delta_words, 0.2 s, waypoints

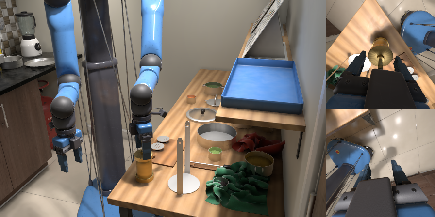R -346 635 951, 0 100 0, -50 0 -87, 59. L -89 615 999, -2 100 -1, -34 0 94, 80. Base. Camera 740, -1 41 91, 100 2 0

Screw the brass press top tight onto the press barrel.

R right 1 down 1 near 2 tipaway 0 L down 13 away 1 cw 26 tipright 1 close 11 B500500500
